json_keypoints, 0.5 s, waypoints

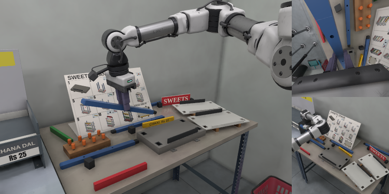R 685 164 212, 6 -16 -99, 100 8 4, 21. Base. Camera 101 484 457, 78 -55 -31, -57 -82 1
{"arm": {"points": [678.4, 183.6, 330.1, 664.7, 162.6, 210.9, 705.7, 165.8, 212.8]}, "base": [0.0, 0.0, 0.000]}

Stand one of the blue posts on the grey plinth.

{"arm": {"points": [736.3, 23.8, 387.5, 724.6, 71.0, 276.6, 756.7, 71.6, 278.2]}}
